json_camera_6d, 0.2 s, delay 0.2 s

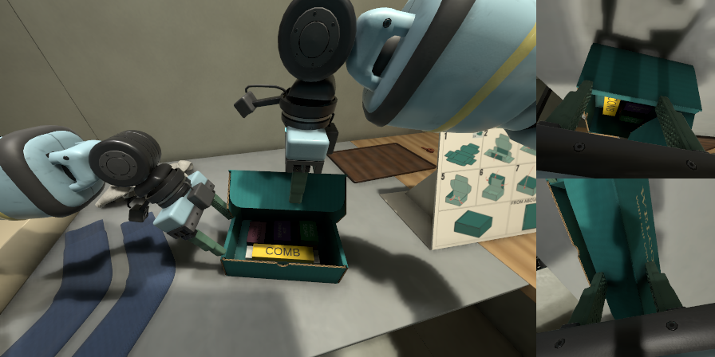R 48 12 321, -1 75 66, 6 -66 75, 46. L -91 108 370, 55 67 50, 7 -63 77, 76. Base. Head 7 39. Camera 1199, 0 -78 -63
{"right": {"position": [0.048, 0.012, 0.321], "rotation": [-0.998, -0.051, 0.041, 0.064, -0.660, 0.748], "gripper": 0.046}, "left": {"position": [-0.091, 0.108, 0.370], "rotation": [-0.833, 0.388, 0.395, 0.072, -0.631, 0.772], "gripper": 0.076}, "base": [0.000, 0.000, 0.000], "head": [0.119, 0.682]}

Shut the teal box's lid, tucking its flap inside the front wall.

{"right": {"position": [0.048, 0.015, 0.323], "rotation": [-0.998, -0.052, 0.042, 0.065, -0.665, 0.744], "gripper": 0.044}, "left": {"position": [-0.090, 0.123, 0.382], "rotation": [-0.851, 0.365, 0.378, 0.075, -0.628, 0.774], "gripper": 0.076}, "base": [0.000, 0.000, 0.000], "head": [0.121, 0.682]}
